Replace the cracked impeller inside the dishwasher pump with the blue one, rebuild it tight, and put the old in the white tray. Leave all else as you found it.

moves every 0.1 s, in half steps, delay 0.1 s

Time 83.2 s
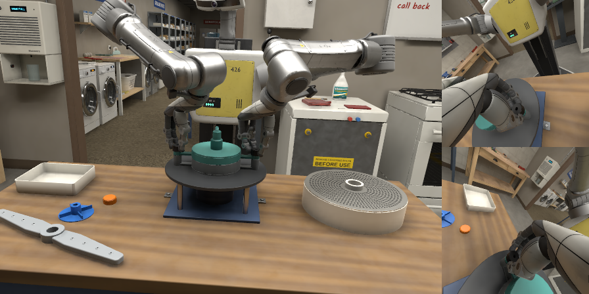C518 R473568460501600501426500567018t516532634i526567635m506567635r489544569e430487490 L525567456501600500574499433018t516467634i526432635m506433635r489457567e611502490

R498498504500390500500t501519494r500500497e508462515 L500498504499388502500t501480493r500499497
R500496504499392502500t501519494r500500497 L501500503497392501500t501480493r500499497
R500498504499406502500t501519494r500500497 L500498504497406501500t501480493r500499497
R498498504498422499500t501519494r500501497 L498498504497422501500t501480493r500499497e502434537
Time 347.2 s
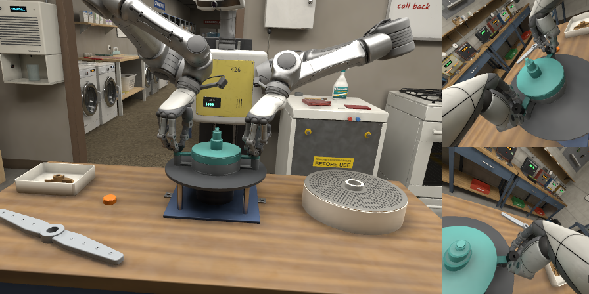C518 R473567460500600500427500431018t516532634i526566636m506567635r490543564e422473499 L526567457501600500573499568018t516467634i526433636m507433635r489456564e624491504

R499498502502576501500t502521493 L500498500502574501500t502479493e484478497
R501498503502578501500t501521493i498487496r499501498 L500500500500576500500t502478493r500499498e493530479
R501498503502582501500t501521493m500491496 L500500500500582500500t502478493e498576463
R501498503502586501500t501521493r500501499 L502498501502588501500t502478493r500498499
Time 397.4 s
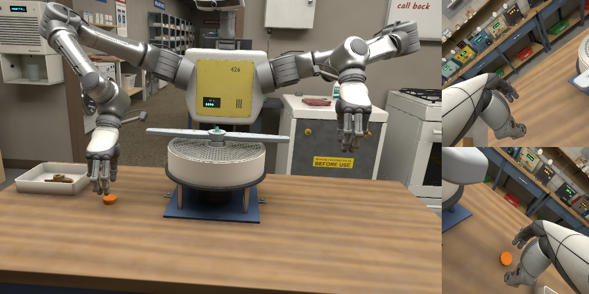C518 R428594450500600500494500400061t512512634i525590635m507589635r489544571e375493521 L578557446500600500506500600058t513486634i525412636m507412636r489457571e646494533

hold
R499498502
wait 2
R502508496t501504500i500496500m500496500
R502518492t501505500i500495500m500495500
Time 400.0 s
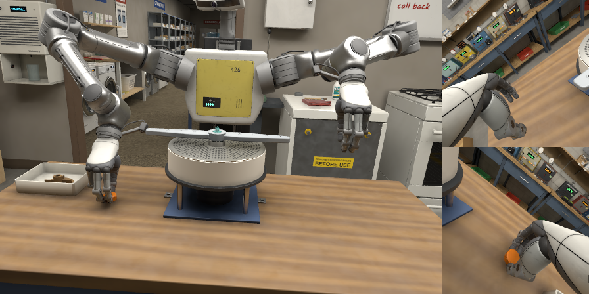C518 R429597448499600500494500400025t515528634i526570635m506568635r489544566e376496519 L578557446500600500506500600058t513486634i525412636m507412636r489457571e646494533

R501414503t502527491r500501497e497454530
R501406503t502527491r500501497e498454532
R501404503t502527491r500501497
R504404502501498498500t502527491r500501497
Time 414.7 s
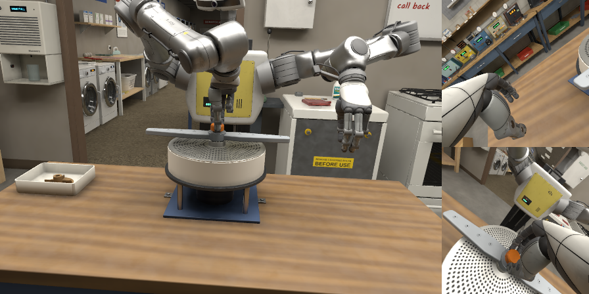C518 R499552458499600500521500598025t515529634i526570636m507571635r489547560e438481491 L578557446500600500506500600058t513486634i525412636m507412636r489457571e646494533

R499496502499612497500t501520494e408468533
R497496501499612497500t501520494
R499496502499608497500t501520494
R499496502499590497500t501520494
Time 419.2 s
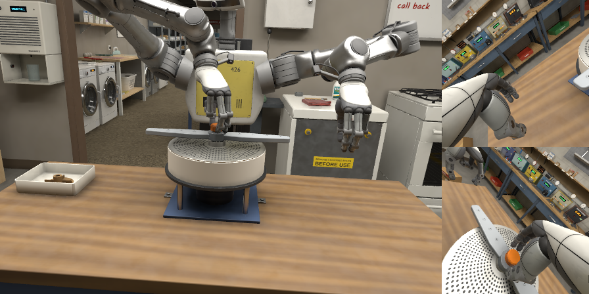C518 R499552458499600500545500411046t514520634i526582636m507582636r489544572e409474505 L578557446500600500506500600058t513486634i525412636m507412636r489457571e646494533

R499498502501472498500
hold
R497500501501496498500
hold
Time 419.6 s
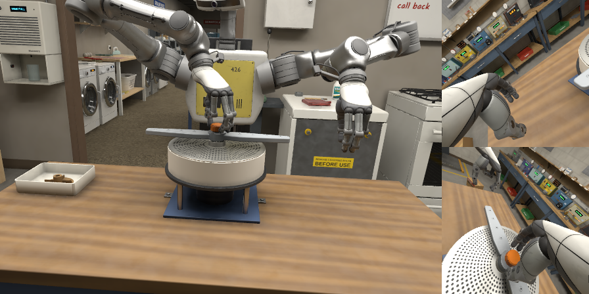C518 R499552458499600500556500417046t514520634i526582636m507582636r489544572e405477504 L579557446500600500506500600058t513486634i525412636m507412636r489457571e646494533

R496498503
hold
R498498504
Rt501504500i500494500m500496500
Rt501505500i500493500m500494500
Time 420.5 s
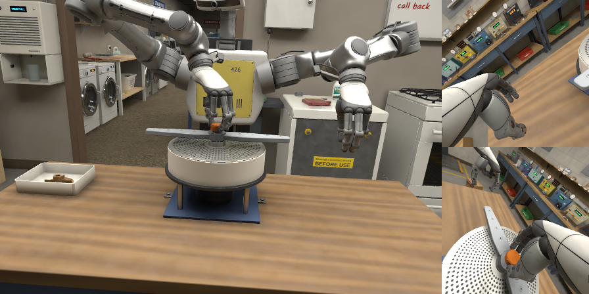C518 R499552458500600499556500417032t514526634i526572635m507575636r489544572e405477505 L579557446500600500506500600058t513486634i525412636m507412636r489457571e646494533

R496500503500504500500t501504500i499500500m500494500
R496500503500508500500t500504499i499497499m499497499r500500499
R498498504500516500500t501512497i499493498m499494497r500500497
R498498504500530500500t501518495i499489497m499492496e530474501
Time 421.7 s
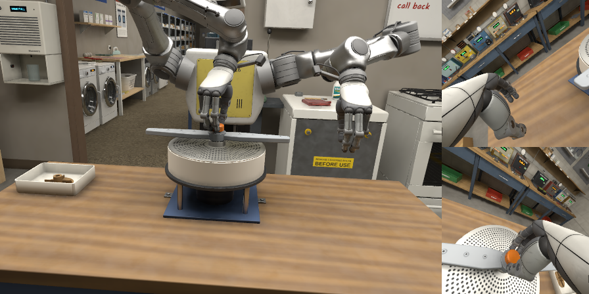C518 R499552458500600500436501423025t515528634i526569635m507570635r489545563e443464502 L579557446500600500506500600058t513486634i525412636m507412636r489457571e645494533

R500500504501612503500t501521494
R500500504502612501500t501521494r500501498
R501498503502610501500t501521494r500501499e549546473
R499500502502610501500t501521494
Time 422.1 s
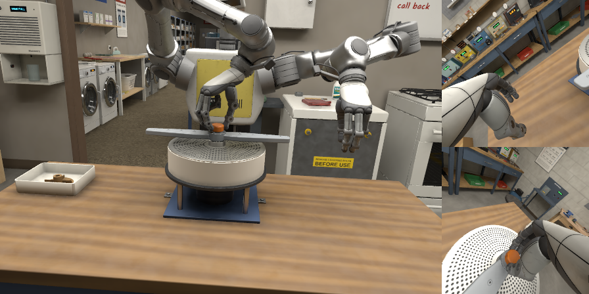C518 R499552458500600500400500492025t515529634i526570635m507570635r489546560e456471497 L579557446500600500506500600058t513486634i525412636m507412636r489457571e645494533

R501498503500610500500t501521494
R499498502501610498500t501521494
R499500502501610498500t501520494i498487496e485546475
R499498502501610498500t500520494
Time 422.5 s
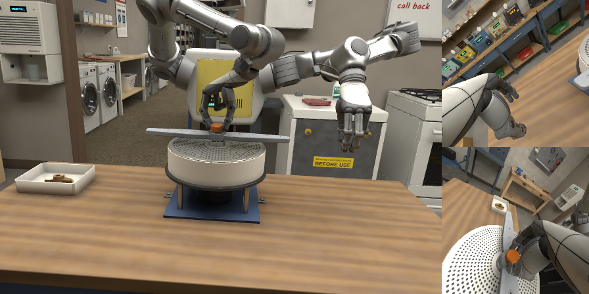C518 R499552458500600500424500565025t515529634i526570636m507571635r489546560e456480492 L579557446500600500506500600058t513486634i525412636m507412636r489457571e645494533

R499498502501610498500t500520494
R499498502501612498500t500520494e439522488
R499498502501612498500t500520494
R499498502499612497500t500520494e418490509
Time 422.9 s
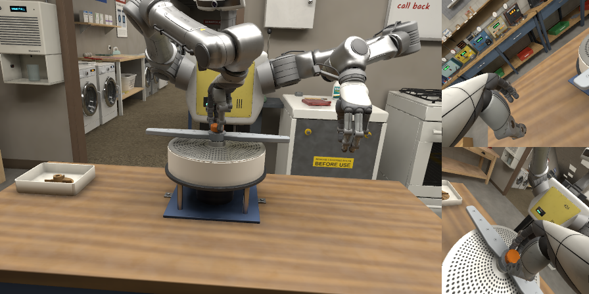C518 R499552458499600500492500600025t515529634i526570636m507571635r489546560e444483490 L578557446500600500506500600058t513486634i525412636m507412636r489457571e646494533

R497498501499612497500t500520494
R497498501499610497500t500520494
R497498501499610497500t500520494e411468537
R497498501499612497500t500520494
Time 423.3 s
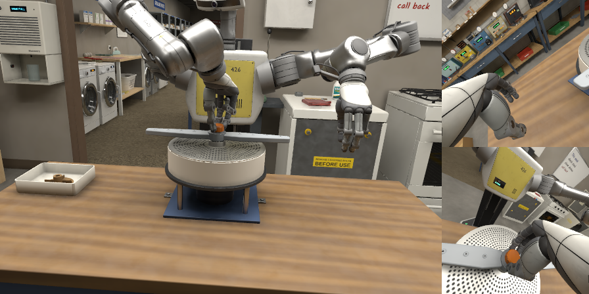C518 R499552458499600500557501582025t515529634i526570635m507571635r489546560e430479493 L579557446500600500506500600058t513486634i525412636m507412636r489457571e646494533

R499496502499602497500t500520494
R497496501499580497500t500520494
R497498501499556497500t500521494
R497496501498536499500t500521494
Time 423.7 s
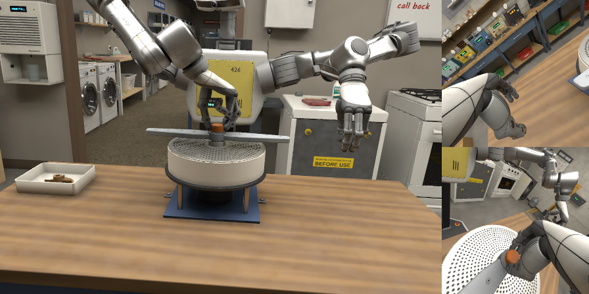C518 R499552458499600501598500521025t515529634i526570635m507570635r489546560e416470504 L579557446500600500506500600058t513486634i525412636m507412636r489457571e646494533

R499496502498520499500t500521494
R497498501498508499500t500521494
Rt500521494
Rt500521494
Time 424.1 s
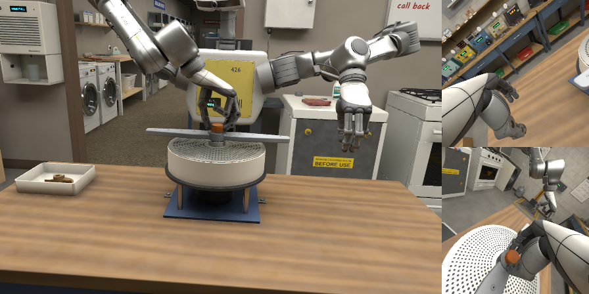C518 R499552458500600500600500508025t515529634i526570635m507570635r489546560e415468506 L579557446500600500506500600058t513486634i525412636m507412636r489457571e646494533

Rt500521494
Rt500511497i499494498m500495498
Rt500499500i500499500m500499500
R497498501500496500500i500501500m500501500
R499498502500494500500
R499498502500488500500t500499500i500501500m500501500
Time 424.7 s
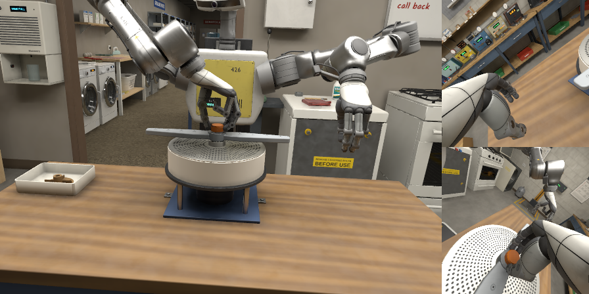C518 R499552458500600500599500510029t515527634i527571636m507572636r489546560e415469505 L579557446500600500506500600058t513486634i525412636m507412636r489457571e646494533

R497498501498476499500
R499498502498452499500t499496500i500505500m500505500
R498500504500420500500t499493500i499511500m500508500r500498505e547540454
R498500504500398500500m500508500r500497507
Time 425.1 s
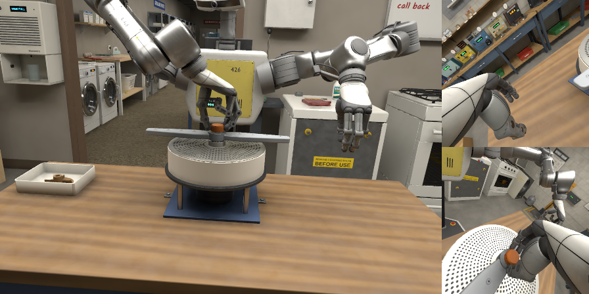C518 R499552458500600499590500543037t514523634i527577636m507576636r489546561e419474500 L579557446500600500506500600058t513486634i525412636m507412636r489457571e646494533

R499500502500388500500t499497500i499505500r500498508
R499500502499388502500r500499506
R500498504499386502500r500500504e604536464
R499498506499386502500
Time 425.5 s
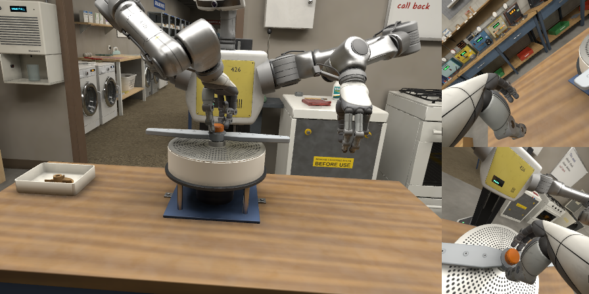C518 R499552458501600499543500590046t514520634i526582636m507581636r489544569e430481493 L579557446500600500506500600058t513486634i525412636m507412636r489457571e646494533

R499498506501386503500
R498500504501388503500r500500501e591508495
R499500502499388502500
R498498504498388504500
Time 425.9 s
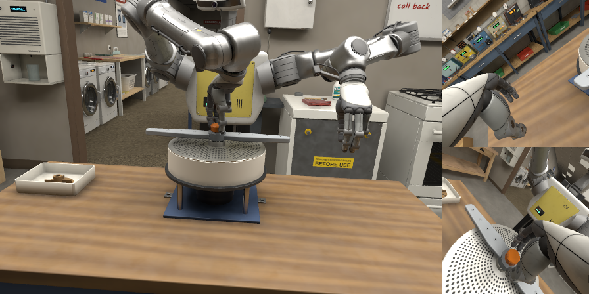C518 R499552458502600501456500590046t514520634i526582636m507581636r489544571e451483490 L579557446500600500506500600058t513486634i525412636m507412636r489457571e646494533

R498498504496388503500
R498498504497388501500e531460524
R498498504499386502500
R498496504499386502500
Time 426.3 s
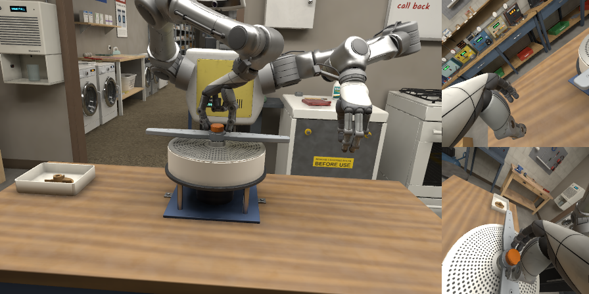C518 R499552458501600501405500531045t514520634i526582636m507581636r489544571e457475495 L579557446500600500506500600058t513486634i525412636m507412636r489457571e645494533

R498498504497386501500
R496498503498388499500
R496498503498388499500e448462524
R498496504498388499500
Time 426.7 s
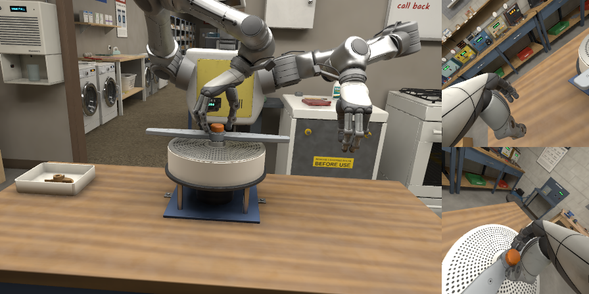C518 R499553458500600501412500453045t514520634i526582636m507581636r489544571e449467500 L579557446500600500506500600058t513486634i525412636m507412636r489457571e645494533

R498496504498388499500
R498496504498388499500
R496498503499388497500e394508513
R496498503499388497500
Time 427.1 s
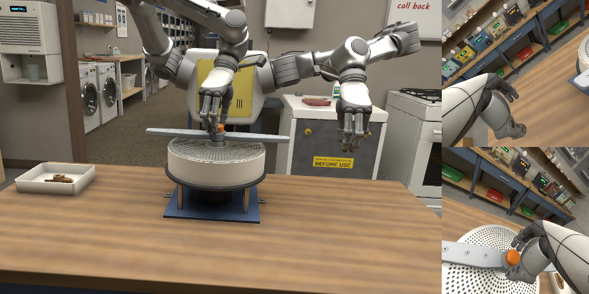C518 R499552458499600500473500404045t514520634i526582636m507581636r489544571e430464503 L579557446500600500506500600058t513486634i525412636m507412636r489457571e645494533

R496498503499388497500
R496498503499402497500
R497498501499422497500
R499500502501444498500e447540499
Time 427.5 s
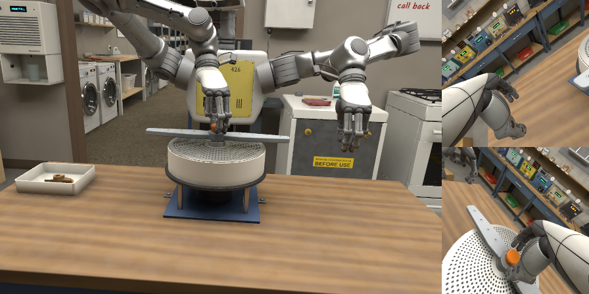C518 R499552458499600499535500406045t514520634i526582636m507581636r489544571e413471504 L578557446500600500506500600058t513486634i525412636m507412636r489457571e646494533

R499500502501464498500
R499498502502480496500
hold
hold
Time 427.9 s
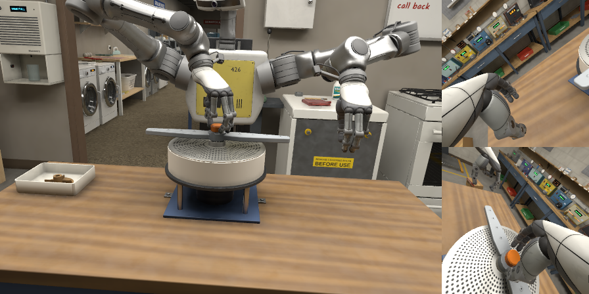C518 R499552458500600500557500418045t514520634i526582636m507581636r489544571e405477504 L579557446500600500506500600058t513486634i525412636m507412636r489457571e646494533

hold
hold
Rt501504500i500495500m500496500
R496500503500502500500t501505500i500494500m500494500
Rt501505500i500494500
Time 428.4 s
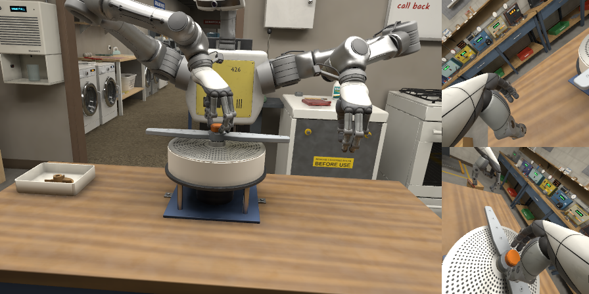C518 R499552458500600500556500417044t514521634i526581636m507581636r489544571e405477504 L579557446500600500506500600058t513486634i525412636m507412636r489457571e646494533

R498498504500502500500t501504500i500493500m500494500
Rt501504500i500493500m500494500
R499498502500502500500t501504500i500493500m500494500
R497498501500506500500t501504500i500498499m500499499
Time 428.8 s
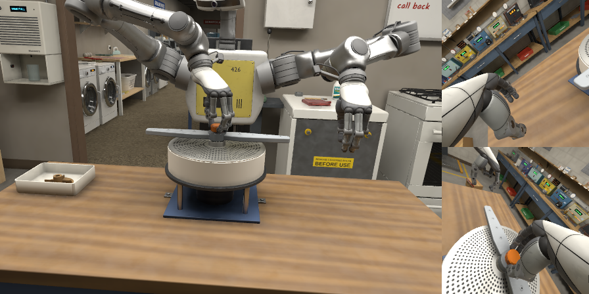C518 R499552458500600500555500417030t515526634i526572636m507573636r489544571e405477505 L579557446500600500506500600058t513486634i525412636m507412636r489457571e646494533

R496498503500512500500t500507498i499495498m499496498
R498500504498524499500t502522493i498488496m499489495r500500497
R498500504500540500500t503528490i497484495m499486494
R498498504501568503500t502527491m500487495r500500497
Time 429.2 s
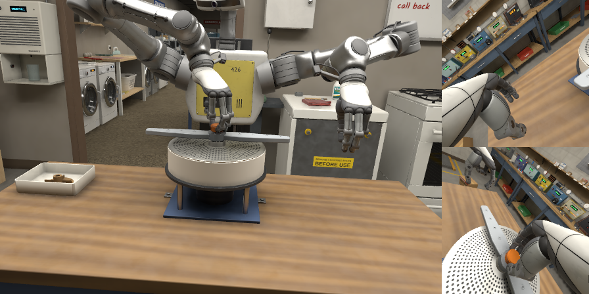C518 R499552458500600500547500412026t515528634i526571635m507571635r489544571e407475505 L579557446500600500506500600058t513486634i525412636m507412636r489457571e646494533

R499498502501596503500t502526491i498484495r500500497e603448494
R499498502499610502500t503530489i497482494m499485494r500500497
R498498504499614502500t503534487i497481494m499484494r500500497
R498498504499614502500t504537485i496480493m499482493r500501497e621486485
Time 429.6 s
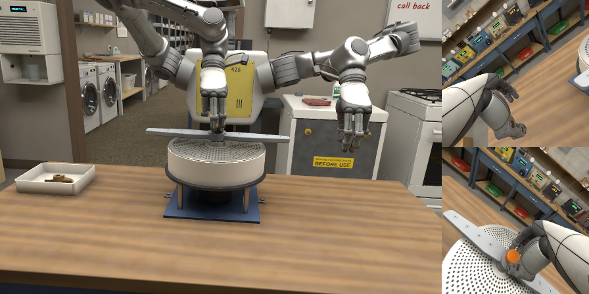C518 R499552458501600500479501402025t515529634i526570635m506570635r489544566e430465503 L579557446500600500506500600058t513486634i525412636m507412636r489457571e646494533

R498498504501614503500t504537485r500501497
R498498504501614503500t504537485r500501497
R498498504502612501500t504537485r500501497
R498498504502612501500t504537485e572538475
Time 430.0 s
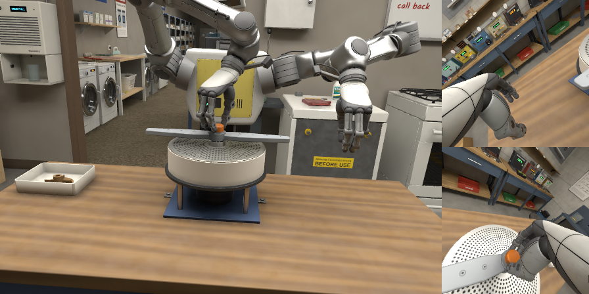C518 R499552458500600500415500448024t515529634i526570635m506570635r489545562e449467500 L579557446500600500506500600058t513486634i525412636m507412636r489457571e645494533

R498498504502612501500t503537485r500501498
R501498503502612501500t503537485r500501499
R499498502500612500500t503537484
R498498504500612500500t503537485
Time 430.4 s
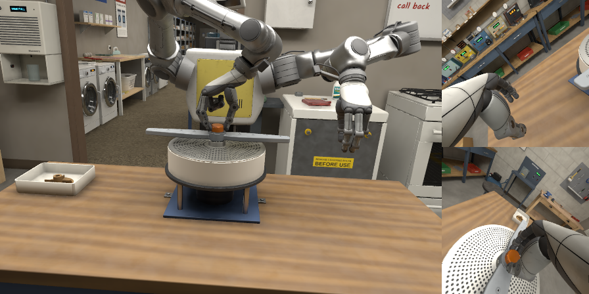C518 R499552458500600501403499525024t515529634i526570636m506570635r489546560e457476494 L579557446500600500506500600058t513486634i525412636m507412636r489457571e645494533

R498498504500612500500t503537485e490546475
R499498502501612498500t503536485
R499498502499608497500t503537485
R499498502499592497500t503536485
